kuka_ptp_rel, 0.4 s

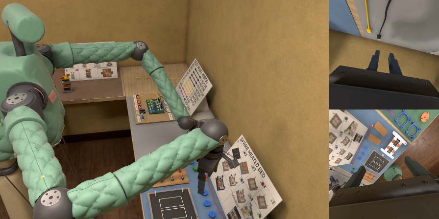R joints 97 75 -89 98 -87 97 -116, 730 -595 434, 0 0 -100, -65 -76 0, 110. L joints 88 18 -126 81 25 -52 -69, 985 46 87, 80 6 -60, -6 100 1, 26. Torso joints 813. Base. Camera 424 -1307 1246, 17 81 -56, 98 -19 2

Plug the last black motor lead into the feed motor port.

R: PTP_REL {A1 0.01, A2 0.06, A3 0.00, A4 0.18, A5 -0.03, A6 -0.02, A7 0.12}
L: PTP_REL {A1 -2.98, A2 -1.21, A3 1.84, A4 -4.45, A5 -3.79, A6 3.09, A7 -1.36}
